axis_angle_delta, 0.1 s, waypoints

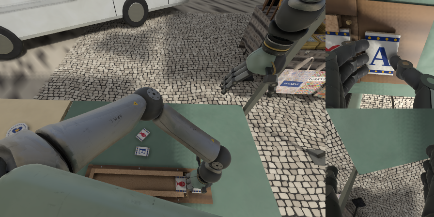R 532 -177 453, 0 0 -100, 0 100 0, 126, tips 0 -75 145, 23 74 147, 0 74 147, -23 74 147. L 292 -108 38, -1 1 -100, 21 -98 -2, 30, tips 0 24 144, 23 -24 146, 0 -24 146, -23 -24 146. Base. Head 14 53. Camera 128 16 809, 58 15 -80, 24 -97 0

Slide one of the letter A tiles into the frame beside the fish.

right position: 0.0 0.0 0.0; rotation: -0.83 -0.55 0.04 0.1
left position: 0.0 0.0 0.0; rotation: 0.90 0.04 0.43 0.3; gripper: 1.6; thumb: 0.0 -2.1 -0.8; index: 0.0 1.1 -0.3; middle: 0.0 1.2 -0.4; ring: 0.0 1.1 -0.4
base: 0.0 0.0 0.0
head: -0.1 0.0
